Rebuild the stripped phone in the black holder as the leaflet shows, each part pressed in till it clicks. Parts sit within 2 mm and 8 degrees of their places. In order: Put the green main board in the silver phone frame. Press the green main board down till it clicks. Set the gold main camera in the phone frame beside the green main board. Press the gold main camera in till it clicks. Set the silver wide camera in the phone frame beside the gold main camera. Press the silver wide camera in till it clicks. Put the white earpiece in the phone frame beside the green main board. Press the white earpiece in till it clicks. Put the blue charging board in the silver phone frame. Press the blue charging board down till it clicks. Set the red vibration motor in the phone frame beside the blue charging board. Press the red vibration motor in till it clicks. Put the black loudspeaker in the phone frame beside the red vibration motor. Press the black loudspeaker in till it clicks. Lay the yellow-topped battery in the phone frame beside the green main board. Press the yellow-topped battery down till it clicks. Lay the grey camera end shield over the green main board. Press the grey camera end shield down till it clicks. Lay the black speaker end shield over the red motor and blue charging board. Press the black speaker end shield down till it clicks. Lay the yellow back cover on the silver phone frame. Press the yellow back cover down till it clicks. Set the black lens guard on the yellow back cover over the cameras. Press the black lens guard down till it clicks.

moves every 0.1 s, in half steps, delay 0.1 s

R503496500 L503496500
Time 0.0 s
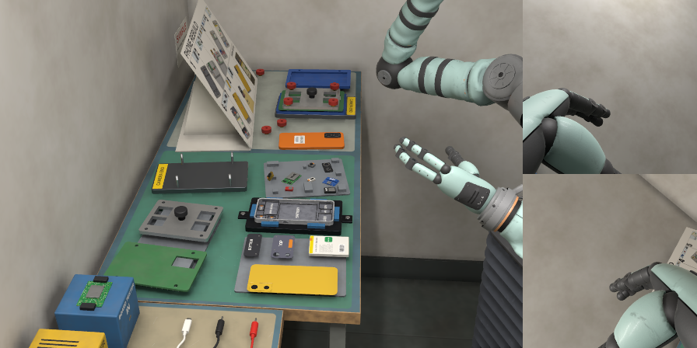C532 R537601604418483445443510582081t513490603i518589604m503590605e572673635 L553632469461483590581539543081t513510603i518411604m503411605e627706411

R506490500e517496517 L506490500
R508476500e550474541 L507476501e504478501
R511460503500500503500e567454549 L508458503500500503500e511460503
R511448503e565442542 L508448503e511448503
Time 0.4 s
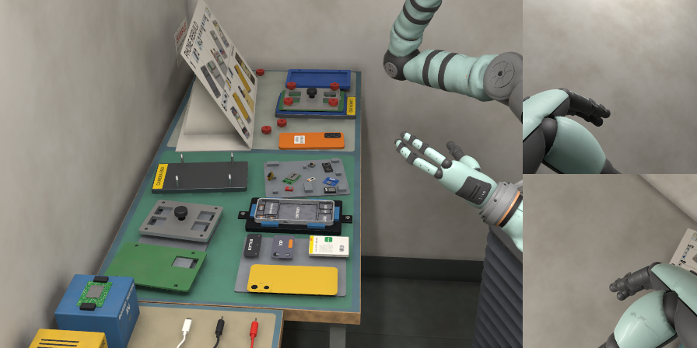C532 R538596604418482445443509582081t513490603i518589604m503590605e581667642 L554627469461482590581540543081t513510603i518411604m503411605e628701412

R508446500e555436532 L506446500e508444503
R503452497e541442521 L501452499e508448503
R499460499e530452513 L499460496e513452504
R499462499e527454510 L499462496e513454504
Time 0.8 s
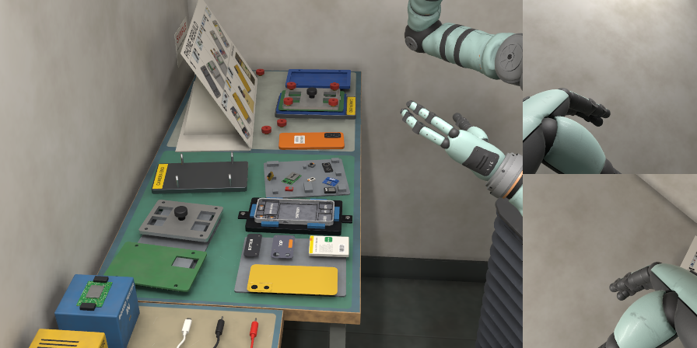C532 R539586604419482445443509582081t513490603i518589604m503590605e590656647 L555617470461482590581540543081t513510603i518411604m503411605e629692412

R500462500e525454511 L500462500e513454504
R501460499e524452510 L501462501e511454503
R501462499e523454508 L500464497e511456503
R499474499500500497500e520466506 L499476499499500499500e516462504
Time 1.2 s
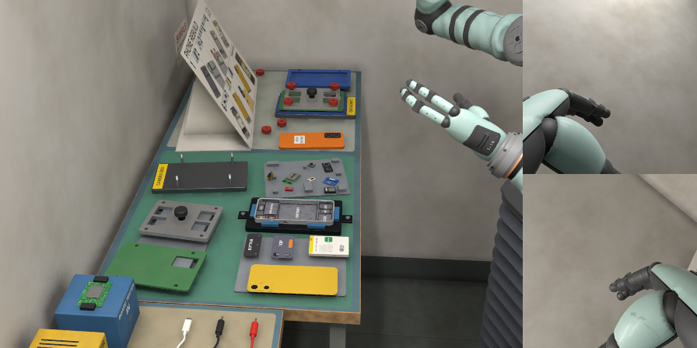C532 R538577604419482445443509582081t513490603i518589604m503590605e597643650 L554608469461482590581540543081t513510603i518411604m503411605e633679413

R496490499e510484501 L499490499500500497500e514476506
L500498497
hold
R501496499
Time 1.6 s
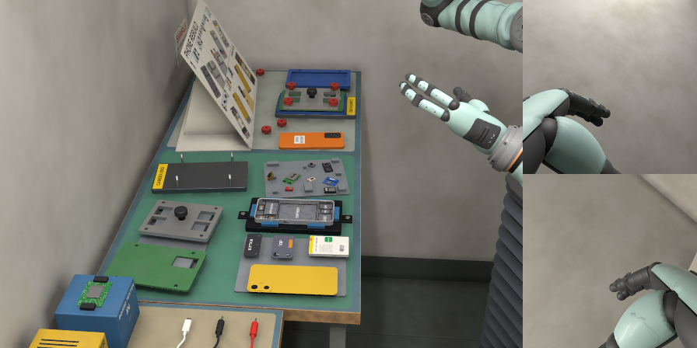C532 R537576604418483445443510581081t513490603i518589604m503590605e598641650 L553608469461483590582539543081t513510603i518411604m503411605e635676413

L503494500
hold
R504498493504500499500
R500506477516496496500e496492499
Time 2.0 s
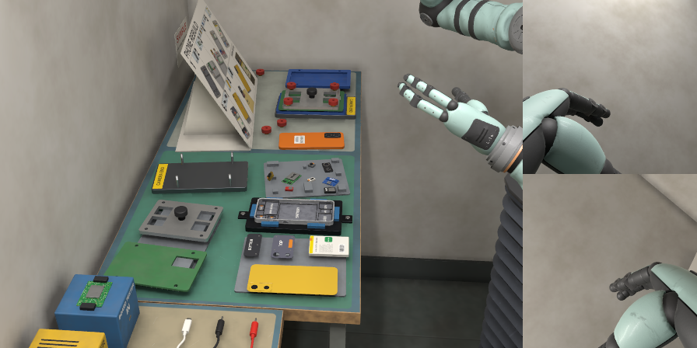C532 R537576604418483445443509582081t513490603i518589604m503590605e598641650 L553608469461483590582539543081t513510603i518411604m503411605e635676413

R493520456534490491500e492488494
R487536434552484484500e486484494
R490552417571480480500e483470492
R496568408586474479500e483466492
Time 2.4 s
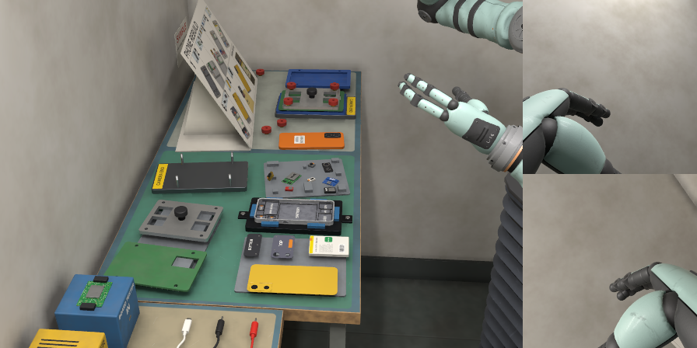C532 R534586590424516436435486574081t513490603i518589604m503590605e596637649 L553608469461483590582539543081t513510603i518411604m503411605e634677413

R503584407600466476500e483462492
R511600415612458476500e483460489
R521614431619450474500e489456492
R528620452620444473500e493454493 Le499498499
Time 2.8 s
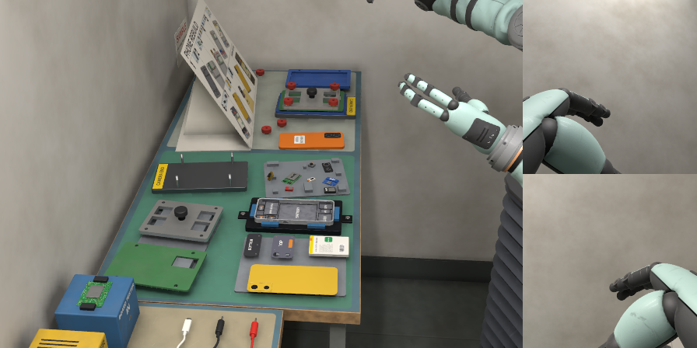C532 R536607574446568451416458534081t513490603i518589604m503590605e593630648 L553608469461483590581539543081t513510603i518411604m503411605e634676414

R538618476617436473500e497454494 Le497498500
R544612499612432470500e501456493
R547600518603430467500e507456499
R548586531590430466500e508464500
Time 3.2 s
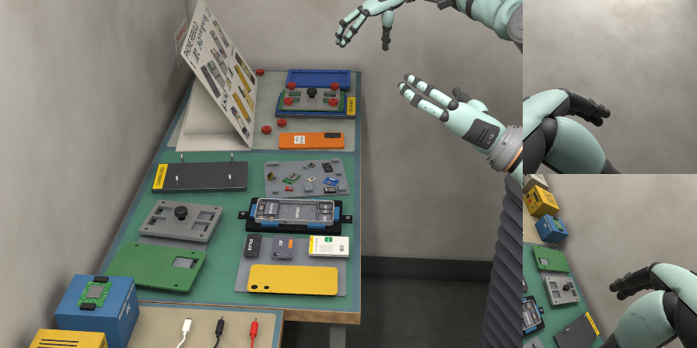C532 R544634572475596509411481460081t513490603i518589604m503590605e593620646 L553608469461483590581539543081t513510603i518411604m503411605e634676413

R550570538576430466500e511470500
R547556541562436466500e513474501
R542544540549444467500e511478500
R535534532538452470500e507484501
